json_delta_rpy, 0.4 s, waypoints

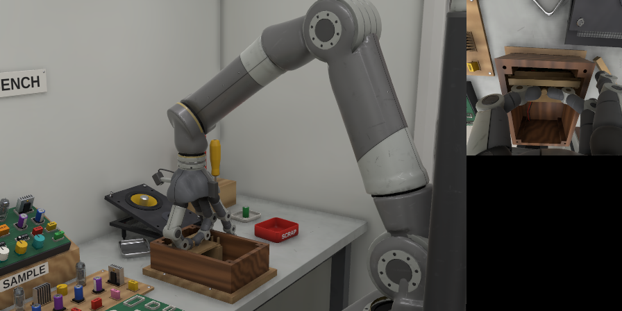R 551 24 855, 0 1 -100, 13 -99 -1, 9, tips 0 -17 157, 30 103 173, 0 15 159, -30 105 171. Base. Camera -342 869 1341, 66 -72 -23, -74 -68 1

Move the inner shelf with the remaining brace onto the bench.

{"arm": {"position": {"x": 0.0, "y": 0.0, "z": 16.7}, "grip": 0.00, "thumb": {"thumb_x": 0.0, "thumb_y": 5.8, "thumb_z": -2.0}, "index": {"index_x": 0.0, "index_y": -5.6, "index_z": 2.8}, "middle": {"middle_x": 0.0, "middle_y": -8.5, "middle_z": -3.9}, "ring": {"ring_x": 0.0, "ring_y": -7.0, "ring_z": 3.6}}}
